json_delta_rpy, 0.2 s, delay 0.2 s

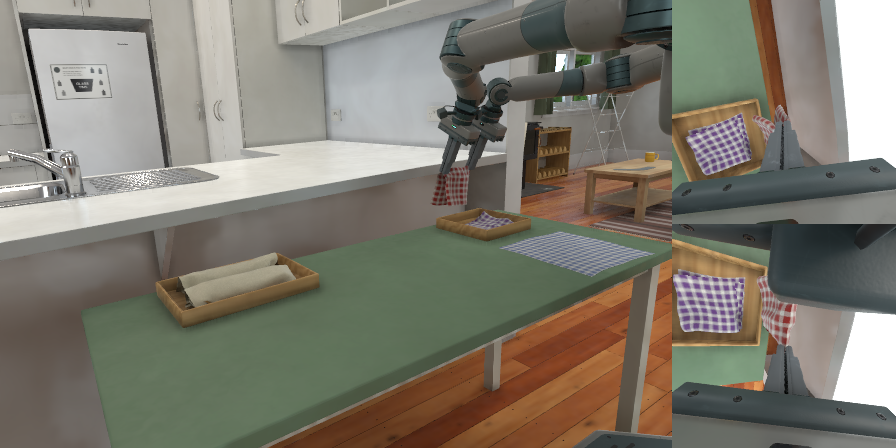R 809 -206 191, 40 0 -91, 91 0 40, 2. L 809 -84 191, 41 -1 -91, 91 0 41, 2. Base. Camera -260 1013 413, 82 -51 -25, -54 -84 -5

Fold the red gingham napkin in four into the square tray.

{"right": {"position": {"x": 16.3, "y": 0.2, "z": -3.2}, "rotation": {"roll": -0.2, "pitch": -1.4, "yaw": 0.0}}, "left": {"position": {"x": 17.0, "y": -0.6, "z": -3.6}, "rotation": {"roll": -0.1, "pitch": -1.7, "yaw": 0.0}, "grip": 0.02}}
